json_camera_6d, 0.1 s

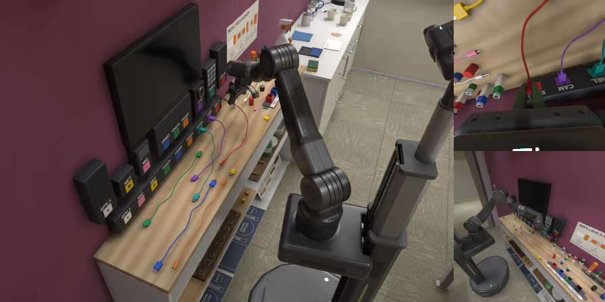R 22 -234 1736, -33 49 81, -64 52 -57, 11. Base. Camera 1113, 0 -74 -67
{"arm": {"position": [0.022, -0.234, 1.736], "rotation": [0.700, 0.699, -0.146, -0.636, 0.517, -0.574], "gripper": 0.011}, "base": [0.000, 0.000, 0.000]}

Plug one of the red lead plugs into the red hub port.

{"arm": {"position": [0.019, -0.219, 1.755], "rotation": [0.758, 0.648, -0.082, -0.544, 0.557, -0.627], "gripper": 0.000}, "base": [0.000, 0.000, 0.000]}
